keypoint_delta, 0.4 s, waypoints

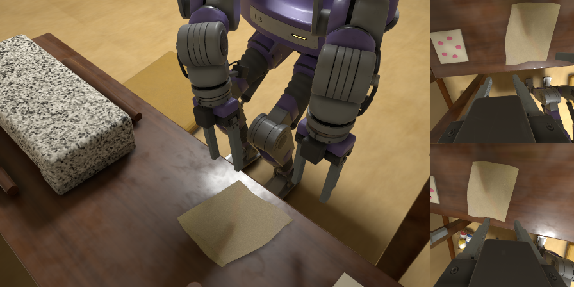R 23 569 522, 17 97 -17, -69 24 68, 55. L 170 540 430, 0 100 0, -71 0 71, 48. Camera 657, 0 71 70, 100 0 0

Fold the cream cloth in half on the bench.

R482447511497511503459498540 L509474498478500524523500479
